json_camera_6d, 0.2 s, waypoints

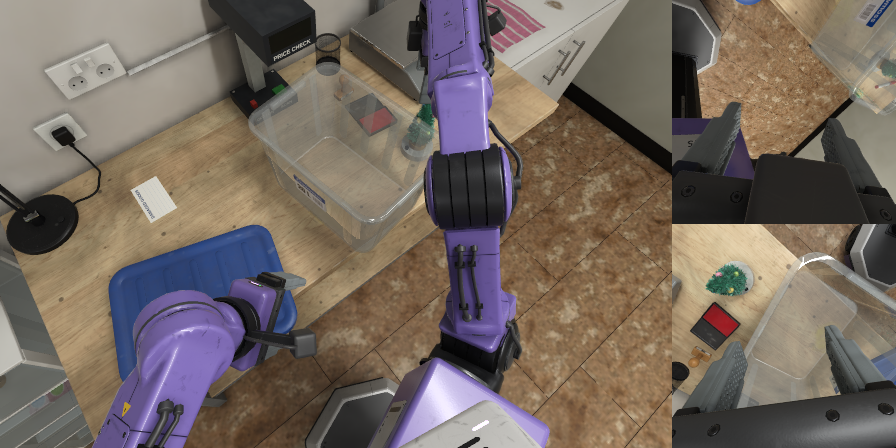R 171 -272 730, 4 44 90, -4 90 -44, 76. L -73 124 552, 32 7 94, 29 -96 -3, 81. Camera 905, 0 -44 -90
{"right": {"position": [0.171, -0.272, 0.730], "rotation": [0.998, 0.022, -0.057, -0.045, 0.898, -0.438], "gripper": 0.076}, "left": {"position": [-0.073, 0.124, 0.552], "rotation": [-0.900, -0.285, 0.330, 0.293, -0.956, -0.026], "gripper": 0.081}}

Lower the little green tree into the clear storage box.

{"right": {"position": [0.190, -0.289, 0.789], "rotation": [0.989, -0.148, 0.009, 0.138, 0.893, -0.428], "gripper": 0.076}, "left": {"position": [-0.076, 0.126, 0.588], "rotation": [-0.919, -0.232, 0.320, 0.181, -0.967, -0.182], "gripper": 0.081}}
